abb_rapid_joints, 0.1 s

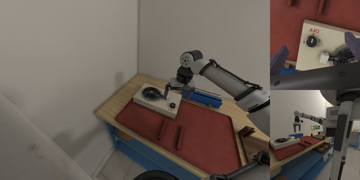R joints 51 103 -74 106 107 -101 -148, 696 38 193, 0 1 -100, -45 89 1, 110. Torso joints 625. Base. Camera 244 43 568, 67 39 -63, 50 -87 0
MoveAbsJ [50.5,102.9,-74.1,106.2,107.4,-100.9,-147.7], vmax, fine, tool0;
g_MoveTo 110.0;
Set_torso [625.4];
Set_base [0.0,0.0,0.0];

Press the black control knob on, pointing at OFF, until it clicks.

Stop;
